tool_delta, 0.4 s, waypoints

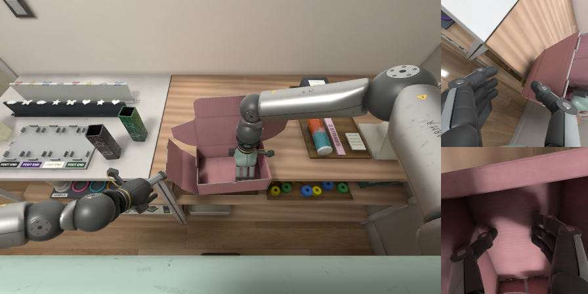R 85 683 361, 0 100 -1, 2 -1 -100, 60, tips 0 -39 145, 23 38 146, 0 38 146, -23 38 146. L -205 599 262, 25 76 60, 71 -57 42, 58, tips 0 38 145, 23 -37 147, 0 -37 147, -23 -37 147. Base. Head 0 56. Camera 1563, 0 83 56, 100 0 0

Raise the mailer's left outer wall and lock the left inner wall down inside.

R500501512501500500503t500497501i500500501m500500501r500500501 L485585520489487519499t500499500i500501500m500500500r500501500 B500500500
